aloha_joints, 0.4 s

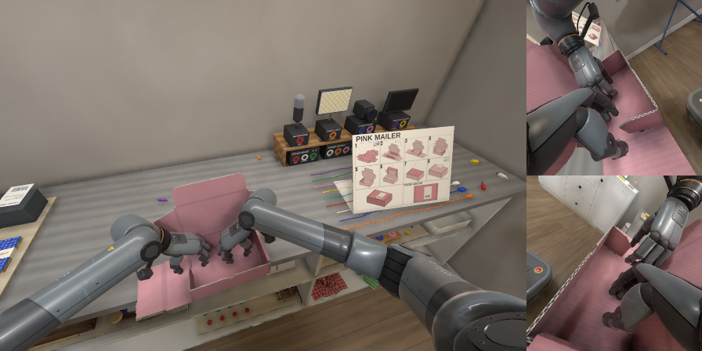R joints 32 34 -47 95 66 -68 -41, 513 -58 822, -1 -11 -99, 5 99 -11, 34, tips 16 22 124, 26 72 125, 6 72 125, -15 72 121. L joints 35 48 -54 107 69 -57 -24, 505 81 852, -2 8 -100, -23 97 8, 49, tips 17 -14 124, 27 -80 125, 6 -80 125, -15 -79 121. Torso joints 711. Base. Camera 127 -25 1475, 73 -22 -65, -29 -96 0
[0.605, 0.844, -0.938, 1.860, 1.201, -0.995, -0.423, 0.51, 0.017, -0.014, 0.124, 0.027, -0.080, 0.125, 0.006, -0.080, 0.125, -0.015, -0.079, 0.121, 0.555, 0.592, -0.813, 1.657, 1.156, -1.186, -0.716, 0.35, 0.016, 0.022, 0.124, 0.026, 0.072, 0.125, 0.006, 0.072, 0.125, -0.015, 0.072, 0.121, 0.711, 0.000, 0.000, 0.000]

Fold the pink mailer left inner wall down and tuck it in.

[0.590, 0.895, -0.897, 1.918, 1.230, -0.998, -0.419, 0.51, 0.017, -0.014, 0.124, 0.027, -0.080, 0.125, 0.006, -0.079, 0.125, -0.015, -0.080, 0.121, 0.557, 0.582, -0.828, 1.634, 1.144, -1.183, -0.715, 0.43, 0.017, 0.022, 0.124, 0.027, 0.084, 0.126, 0.006, 0.074, 0.126, -0.015, 0.072, 0.121, 0.710, 0.000, 0.000, 0.000]
